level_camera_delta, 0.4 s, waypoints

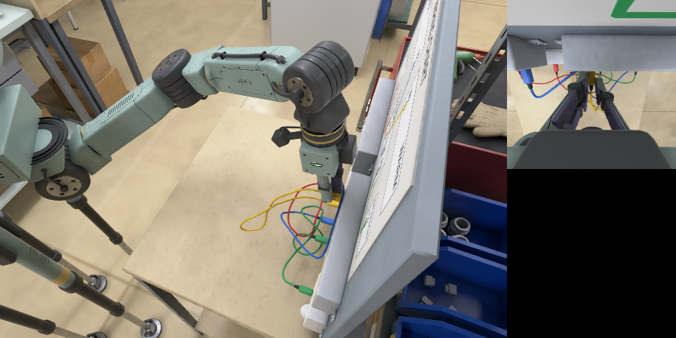R 117 502 315, 19 98 -8, -39 0 -92, 11. Base. Camera 716, -4 81 59, 100 4 0

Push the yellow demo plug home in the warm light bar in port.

R501500500499499500489 B500500500
